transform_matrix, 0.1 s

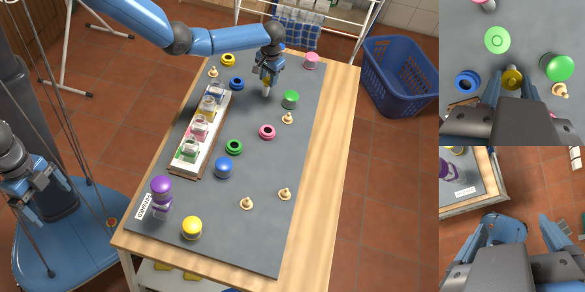R 375 -54 1081, 28 16 -95, 48 -88 0, 94. L 253 783 934, -2 15 -99, 99 10 0, 38. Base. Camera 946 -81 1950, -44 42 -80, 62 78 7
right matrix: 0.831 0.478 0.284 0.375 0.452 -0.878 0.157 -0.054 0.325 -0.002 -0.946 1.081; gripper: 0.094
left matrix: -0.101 0.995 -0.015 0.253 0.984 0.102 0.149 0.783 0.150 0.000 -0.989 0.934; gripper: 0.038
base: 0.000 0.000 0.000

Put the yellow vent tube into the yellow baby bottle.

right matrix: 0.831 0.478 0.284 0.375 0.452 -0.878 0.157 -0.054 0.325 -0.002 -0.946 1.082
left matrix: -0.101 0.995 -0.015 0.254 0.983 0.102 0.150 0.783 0.151 0.001 -0.989 0.963; gripper: 0.033
